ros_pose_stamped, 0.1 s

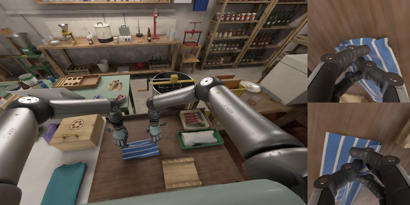R 434 -45 68, -36 3 -93, -83 -46 30, 0, tips 0 -3 143, 23 -4 142, 0 12 150, -23 -4 143. L 425 162 75, -37 -5 -93, 84 -44 -31, 0, tips 0 3 143, 23 7 143, 0 -12 150, -23 6 143. Base. Camera 136 -8 778, 68 -8 -73, -11 -99 0
right_pose: {position: {x: 0.4335, y: -0.0454, z: 0.0682}, orientation: {x: 0.840, y: -0.511, z: -0.162, w: 0.082}}
right_gripper: {position: 0.0000}
right_thumb: {thumb_x: 0.0000, thumb_y: -0.0026, thumb_z: 0.1432}
right_index: {index_x: 0.0230, index_y: -0.0043, index_z: 0.1425}
right_middle: {middle_x: 0.0000, middle_y: 0.0123, middle_z: 0.1499}
right_ring: {ring_x: -0.0230, ring_y: -0.0040, ring_z: 0.1428}
left_pose: {position: {x: 0.4247, y: 0.1618, z: 0.0755}, orientation: {x: -0.831, y: -0.523, z: 0.173, w: 0.076}}
left_gripper: {position: 0.0000}
left_thumb: {thumb_x: 0.0000, thumb_y: 0.0027, thumb_z: 0.1433}
left_index: {index_x: 0.0230, index_y: 0.0073, index_z: 0.1426}
left_middle: {middle_x: 0.0000, middle_y: -0.0118, middle_z: 0.1500}
left_ring: {ring_x: -0.0230, ring_y: 0.0061, ring_z: 0.1426}
base: {forward: 0.0000, left: 0.0000, turn_left: 0.000}

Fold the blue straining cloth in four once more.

right_pose: {position: {x: 0.4396, y: -0.0465, z: 0.0633}, orientation: {x: 0.837, y: -0.512, z: -0.172, w: 0.087}}
right_thumb: {thumb_x: 0.0000, thumb_y: 0.0103, thumb_z: 0.1359}
right_index: {index_x: 0.0230, index_y: -0.0048, index_z: 0.1425}
right_middle: {middle_x: 0.0000, middle_y: -0.0069, middle_z: 0.1419}
right_ring: {ring_x: -0.0230, ring_y: -0.0046, ring_z: 0.1425}
left_pose: {position: {x: 0.4306, y: 0.1612, z: 0.0700}, orientation: {x: -0.829, y: -0.523, z: 0.182, w: 0.083}}
left_thumb: {thumb_x: 0.0000, thumb_y: -0.0088, thumb_z: 0.1373}
left_index: {index_x: 0.0230, index_y: 0.0074, index_z: 0.1426}
left_middle: {middle_x: 0.0000, middle_y: 0.0062, middle_z: 0.1425}
left_ring: {ring_x: -0.0230, ring_y: 0.0056, ring_z: 0.1425}
base: {forward: 0.0002, left: -0.0001, turn_left: 0.000}
